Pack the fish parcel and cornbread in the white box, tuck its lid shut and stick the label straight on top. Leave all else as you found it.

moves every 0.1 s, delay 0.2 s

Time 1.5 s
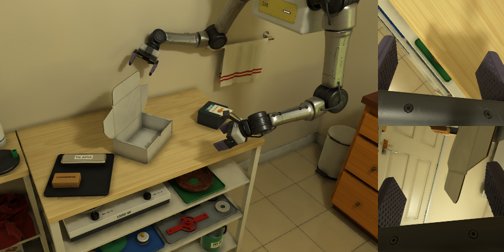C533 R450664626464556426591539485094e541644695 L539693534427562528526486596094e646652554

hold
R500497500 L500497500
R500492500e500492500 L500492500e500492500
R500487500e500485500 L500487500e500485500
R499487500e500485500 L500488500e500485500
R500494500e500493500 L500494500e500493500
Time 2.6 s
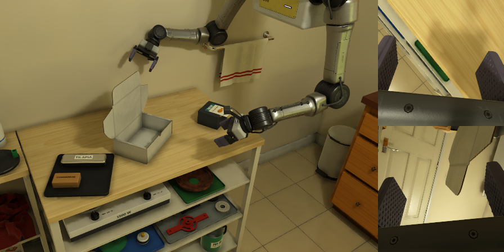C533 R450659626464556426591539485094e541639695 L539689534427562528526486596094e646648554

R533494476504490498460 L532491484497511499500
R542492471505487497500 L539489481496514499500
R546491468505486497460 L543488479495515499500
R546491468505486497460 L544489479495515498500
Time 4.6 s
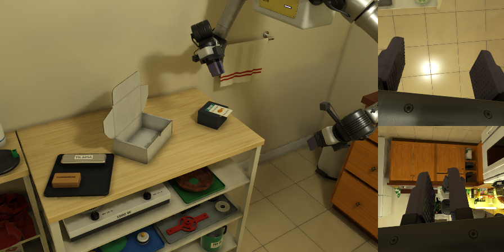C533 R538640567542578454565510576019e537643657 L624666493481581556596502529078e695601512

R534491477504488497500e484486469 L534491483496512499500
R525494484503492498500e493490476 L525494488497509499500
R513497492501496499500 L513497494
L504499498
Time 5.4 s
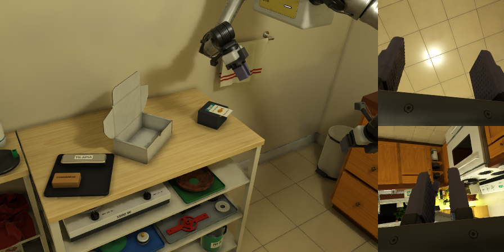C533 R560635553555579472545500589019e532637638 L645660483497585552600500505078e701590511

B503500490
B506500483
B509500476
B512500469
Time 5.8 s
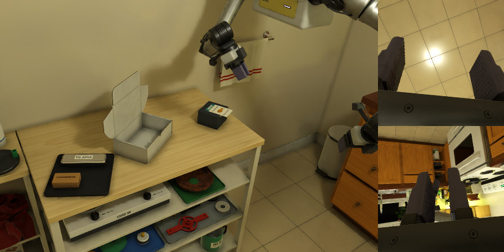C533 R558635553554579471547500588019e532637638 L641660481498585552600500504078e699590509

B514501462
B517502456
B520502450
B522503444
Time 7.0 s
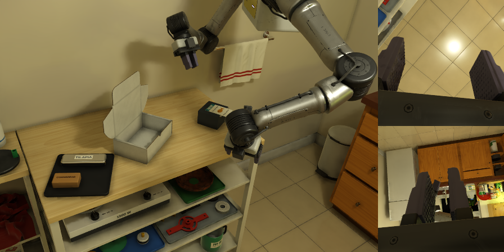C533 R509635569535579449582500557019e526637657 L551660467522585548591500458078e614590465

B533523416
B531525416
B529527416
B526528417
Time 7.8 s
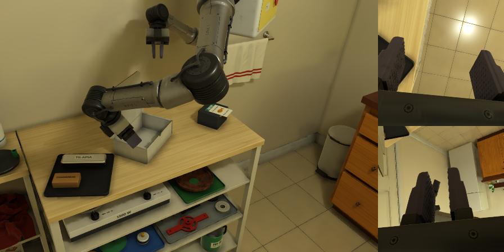C533 R472635593504579438600500508019e530637661 L456660484543585530556500417078e514590451

B512526432
B511525436
B509523441
B506521445
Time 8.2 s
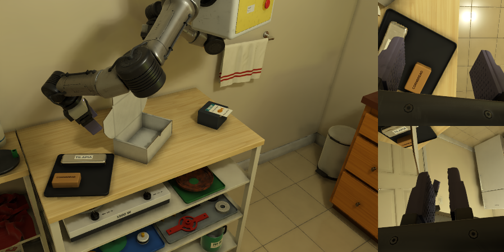C533 R464635604491579439599500486019e535637658 L425660501549585520537500407078e474590456

B504518452
B504515458
B503513464
B501511471
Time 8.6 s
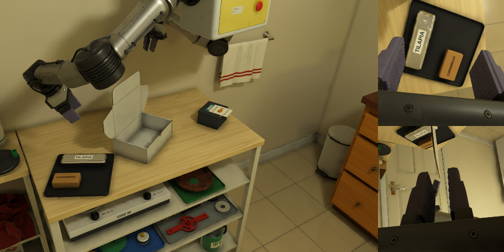C533 R462635610483579441596500472019e540637653 L408660514551585513524500403078e446590464

B501508478
B501505485
B500502492
hold
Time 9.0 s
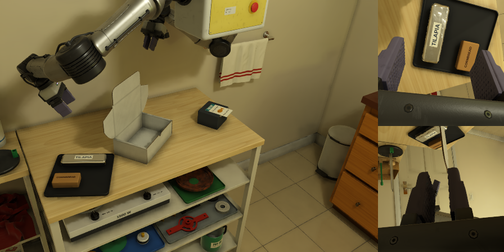C533 R461635615477579443593500463019e543637650 L398660525552585508514500401078e432590470

hold
hold
hold
R501502502502495504500 L498501497501507500500
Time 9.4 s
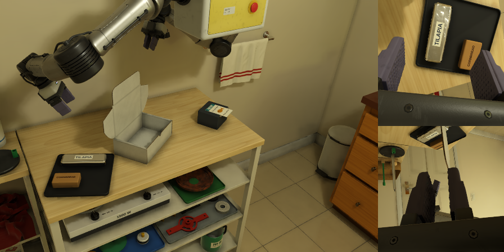C533 R461635616476579443593500462019e544637650 L398660526552585507513500401078e430590472

R501504505505489509500 L496502493503514500500
R501506508509484514500 L493504490504522501500
R502508508511479517500 L492505487505528501500
R503510508512476518500 L491505486506531501500
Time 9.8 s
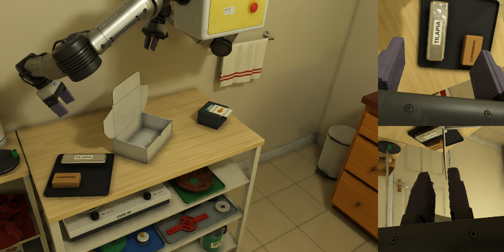C533 R462636617476579444595508470019e545636651 L397660524552585504503502400078e429589472

R502511508512476518500 L491506485506531501500
R501512506513476517500 L491508486506531501500
R500512504513475516500 L492510488506531501500
R499512501513474516500 L494513492506532501500
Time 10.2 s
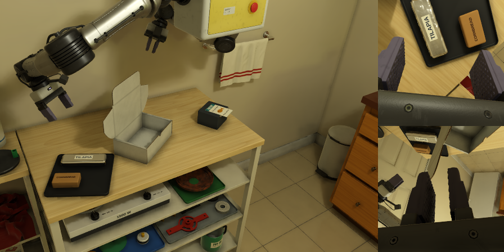C533 R463640620472582450592538511019e549634658 L393663517548586486455511412078e424586474

R500513500513474515500 L497515495506532501500
R499512498513474514500 L499515498506531501500e493495504
R498512497513474513500 L500515500506531502500e493495504
R498512496513473513500 L501515502506531502500
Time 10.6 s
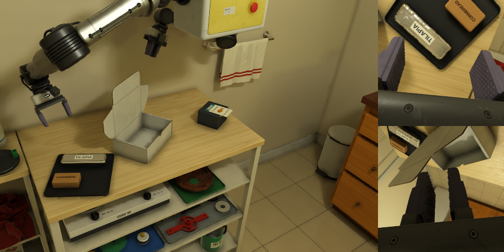C533 R462646621471585456569551552019e550631664 L391669514538589473419518444078e421584476

R498512496513472512500 L503516503506531501500
R498512495513473511500 L503516504506531501500
R498511495513472510500 L502515504506531501500
R498512494512471509500 L503515505506531501500
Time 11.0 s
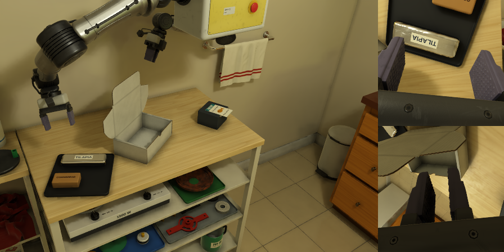C533 R461651619472588461531547583019e548628668 L392676515522592467402519489078e418582478

R497511495512471509500 L503515506506531501500
R498511494511471508500 L503514506506530501500
R498511494511471507500 L503514506506530501500
R498511494511470507500 L503514506506531501500
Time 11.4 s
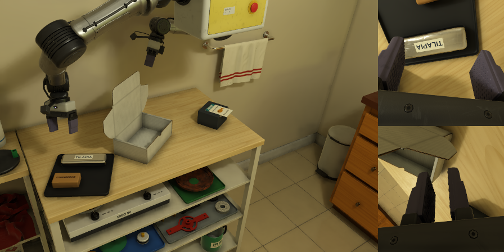C533 R460656617475591466486531594019e544624671 L393683517505595469408517536078e418583478

R499511494510470506500 L504514507506531501500
R499511494509469505500 L504515507506531501500
R498511494508469505500 L504515507506531501500
R498511495507469505500 L504514507506531501500
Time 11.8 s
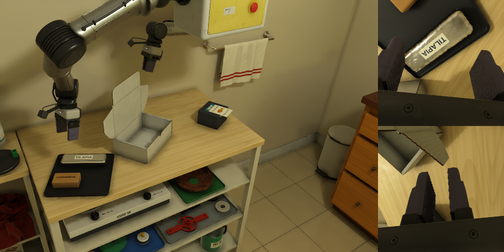C533 R460661614481594471443514581019e538620672 L394689520492597479435511575078e418583479

R498510494507470504500 L505514507506530501500
R499509495506475503500 L504511506505524501500
R499506497504482502500 L503508504504517500500e503503499
R500503499502490501500 L501504502502509500500
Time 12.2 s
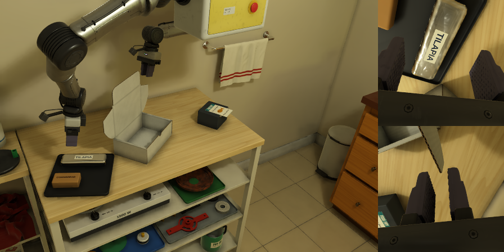C533 R459666611487596474413502549019e531615672 L396695523484598493475503597078e418584479

R500501500500497500500
L500500500500500500500
hold
L501502500
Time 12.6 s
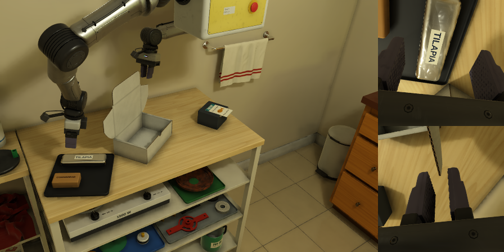C533 R459667611490596474407500537019e528613672 L397697524483598497486500599078e419585479

L505511500500501497500
L510523499501502494500
L515536499501503490500
L518545500501503488484
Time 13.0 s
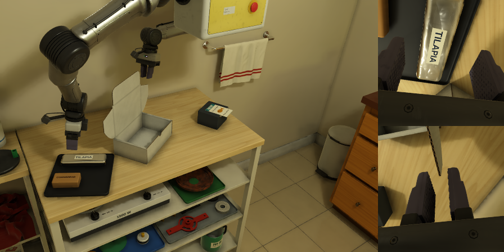C533 R459667611490596474407500537019e528614672 L398700524486599498487501599078e419587479

L513541502502502491500
L507531501501501496500
L502520499
L501513500
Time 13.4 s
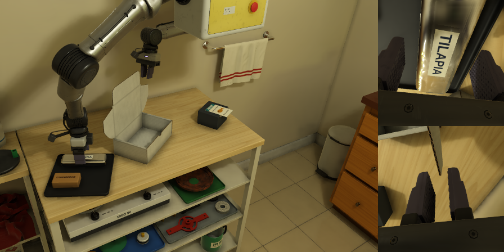C533 R459667611490596474407500537019e528614672 L404717524500600500491500600077e423601484

L500507500
hold
hold
hold
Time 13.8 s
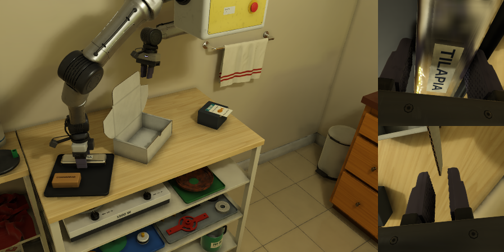C533 R459667611490596474407500537019e528614672 L404722524500600500491500600062e426607486

L500499500500500500497
hold
hold
hold
L500500500500500500497
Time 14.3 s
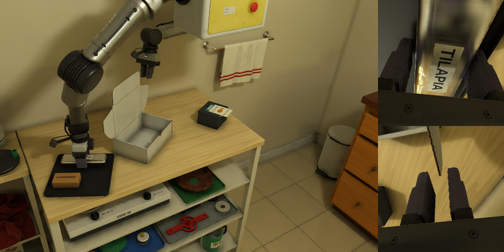C533 R459667611490596474407500537019e528614672 L404722524500600500491500600059e426606486

hold
L500500500500500500497
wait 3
L500500500500500500497
hold
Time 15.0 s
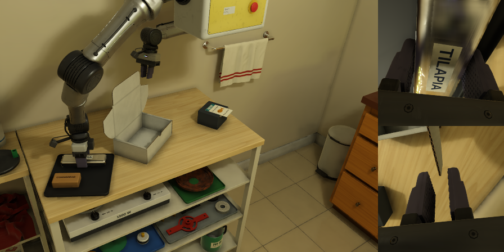C533 R459667611490596474407500537019e528614672 L404722524500600500491500600054e426606486

L500495499
L500486499e497490493
L499474499
L498463499
L495457491500498499500
L492457478500494497500
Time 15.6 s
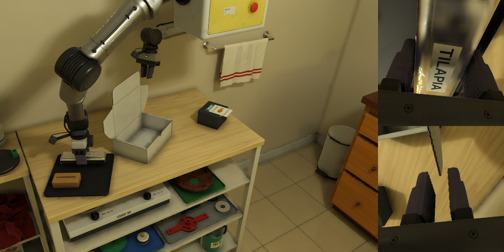C533 R459667611490596474407500537019e528614672 L405716524500600500491500600054e424602484

L492460468499491496500
L496462462499490497500
L506469465499490497500
L518480473499491497500
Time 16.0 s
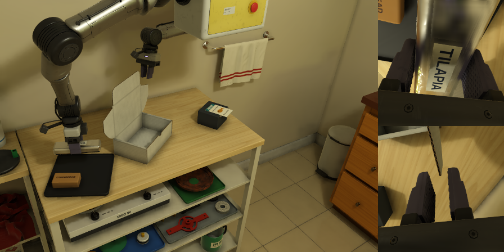C533 R459667611490596474407500537019e528614672 L402698515503600499483501599054e413579482

L526487479499492498500
L533491481499491498500
L537495485499490499500
L541498489500490499500
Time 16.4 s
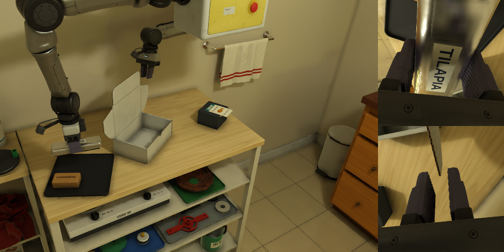C533 R459667611490596474407500537019e528614672 L408688503507600499470503595054e402562490

L547501498500489499500
L551503508499488500500
R500500500 L549505521499487500500
L542506532499486500500e516528487
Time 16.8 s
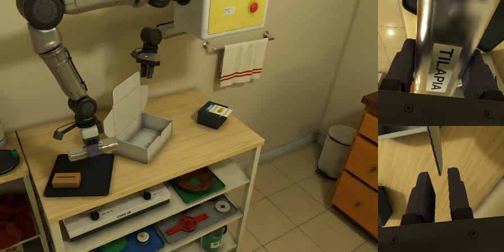C533 R459667611490596474407500537019e528614672 L426687498508600499456504590054e404562488

Re498497502 L534506542499486500500
L528507548500486501500
L523507549500485501500
L522507551500484501500
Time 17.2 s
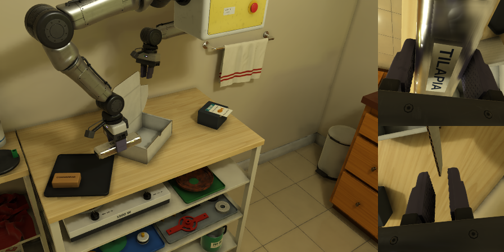C533 R459667611490596474407500537019e528613672 L445690511508600499439505579054e411574482

L519506552499485502500
L517506552499484503500
L517507552500483503500
L517507551500484503500
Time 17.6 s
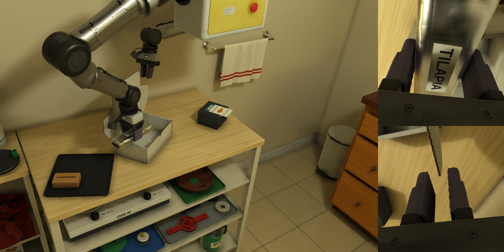C533 R459667611490596474407500537019e528613672 L454693533505600500422504563054e421593480

L513505543500486502500
L510503531500489501500
L505502515500494501500
L502501505
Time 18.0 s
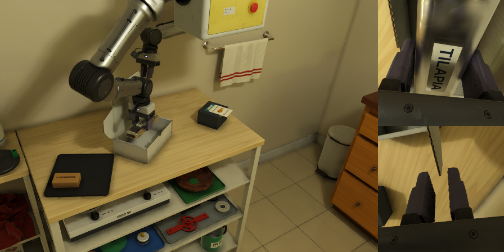C533 R459667611490596474407500537019e528613672 L461696553501600500410501545054e434614486

hold
hold
L500509502
L501521505
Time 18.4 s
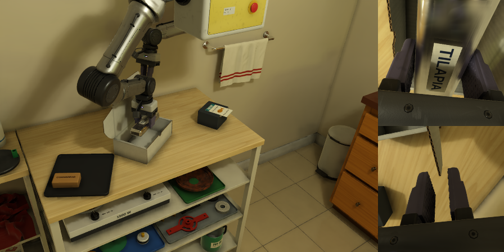C533 R459667611490596474407500537019e528613672 L462697559500600500407500537054e437618488

L501534508
L501541509
L501539508500499500500
L501532506500499500520
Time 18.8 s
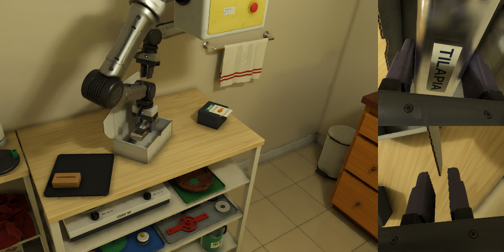C533 R459667611490596474407500537019e528613672 L463706561500600500407500537054e441623491

L500523502
L499515500
L500507500
L500503500
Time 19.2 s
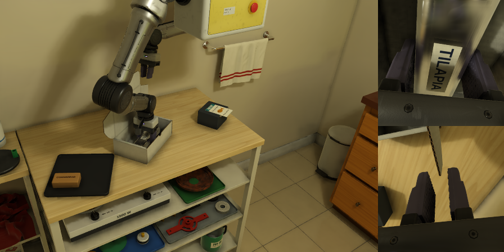C533 R459667611490596474407500537019e528613672 L463720563500600500407500537055e446629497

hold
hold
hold
L500492500
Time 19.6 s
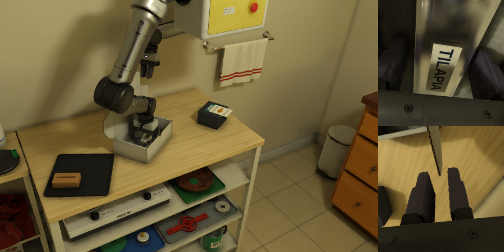C533 R459667611490596474407500537019e528613672 L463722563500600500407500537074e446630498

L500483500
L499470499
L499460497500500500504
L497453491499501501500
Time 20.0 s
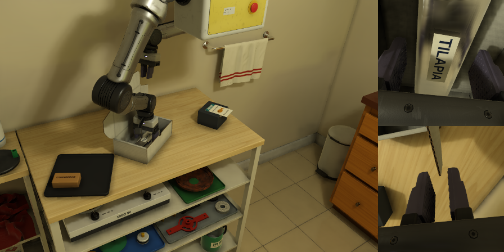C533 R459667611490596474407500537019e528613672 L463717563500600500407500537074e445629496

L496453483499503503500
L492468467498506506500
L488485452496509509500
L487492445495512510500
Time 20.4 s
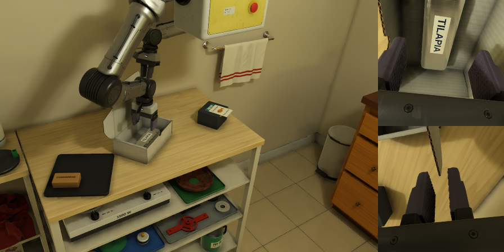C533 R459667611490596474407500537019e528613672 L462698558497600500408497540078e439620489

L487493444495513510500
L487493443495513510500
L486493444495514510500
L483494445495515509500
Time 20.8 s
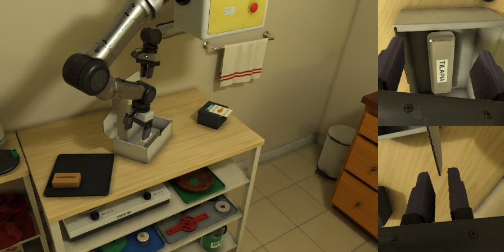C533 R459667611490596474407500537019e528613672 L456694534482598495418488556078e432604479

L481494446494515508500
L477495448494516508500
L472496451494516508500
L463499459493517507500
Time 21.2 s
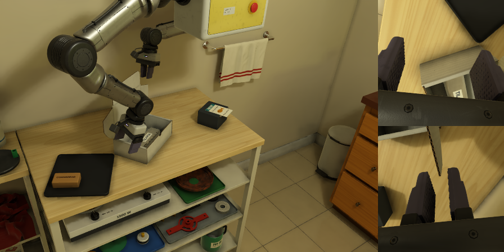C533 R459667611490596474407500537019e528613672 L448691510468594493434483574078e425589475

L455502469492517506500
L448505482492518505500
L445506491492518504500
L443507499491518504500
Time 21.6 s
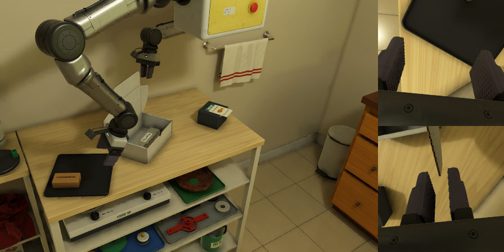C533 R459667611490596474407500537019e528613672 L431691494457590493457486589078e418579477

L446508504491517504500
L456507505493514503500
L469505503495510501500
L484503501497506500500
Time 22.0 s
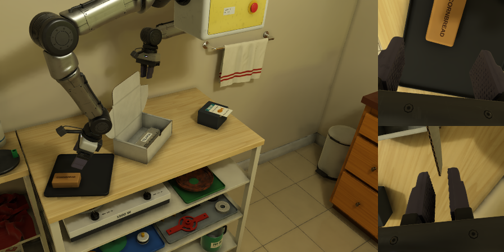C533 R459667611490596474407500537019e528613672 L410694494450587494481496598078e413577481

hold
L501500500
hold
L500502500
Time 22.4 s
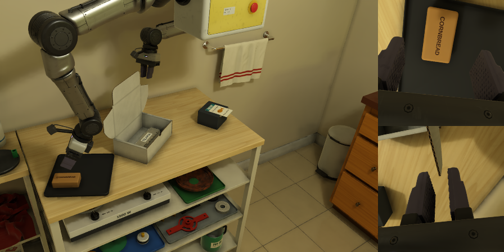C533 R459667611490596474407500537019e528613672 L401696495449586495491500600078e412577482

L497511500501500497500
L493523500501500494500
L488537499501500490500
L486546499501500488483
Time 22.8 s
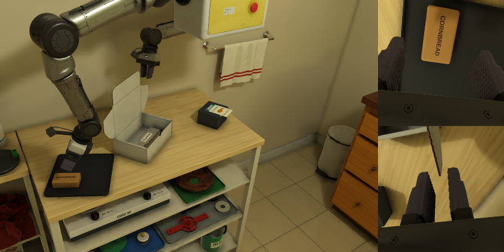C533 R459667611490596474407500537019e528613672 L400699494452588496491500600078e413578482

L488540500501500491500
L493528501
L497519499
L500513499
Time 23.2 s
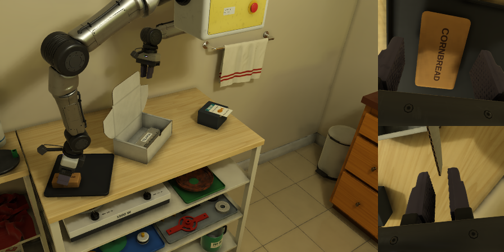C533 R459667611490596474407500537019e528613672 L395715494464593497491500600078e418591483

L500507500
hold
hold
hold
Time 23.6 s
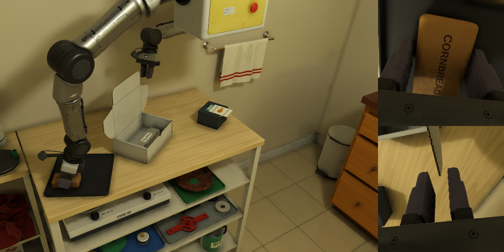C533 R459667611490596474407500537019e528613672 L395721494464593497491500600061e420598484

hold
hold
L500500500500500500497
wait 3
L500500500500500500497
hold
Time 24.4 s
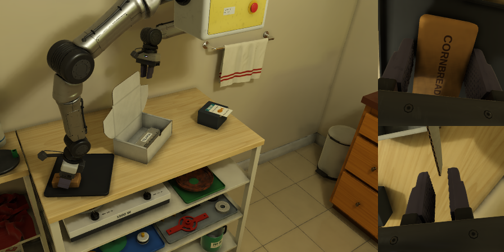C533 R459667611490596474407500537019e528613672 L395721494464593497491500600058e420598484

L500500500500500500497
hold
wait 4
L500495500
L500486500
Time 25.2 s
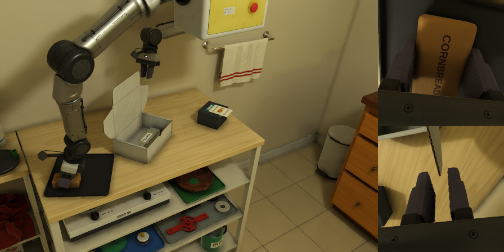C533 R459667611490596474407500537019e528613672 L395721494464593497491500600054e420598484

L500474499
L500463499
L511462499500507500500
L529469500500517500500
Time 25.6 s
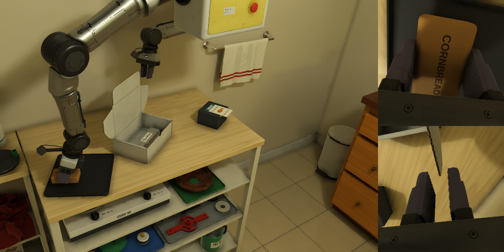C533 R459667611490596474407500537019e528613672 L395715494464593497491500600054e418592483

L546477499500523499500
L551482499500527500500
L552484500500529500500
L554485502500529500500
